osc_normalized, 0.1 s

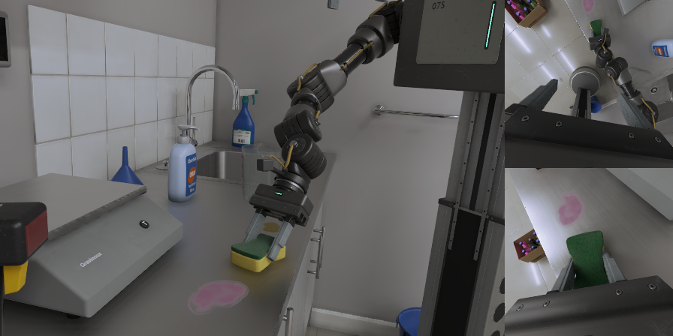R 685 49 931, 61 26 -75, 39 -92 0, 47. L 525 60 1388, 0 0 -100, 0 -100 0, 110. Camera 1066 639 1244, -50 -84 -22, -86 50 6

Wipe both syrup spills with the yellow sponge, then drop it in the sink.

[0.019, -0.011, 0.000, 0.000, 0.000, 0.000, 0.18, 0.000, 0.000, 0.000, 0.000, 0.000, 0.000, -1.00]
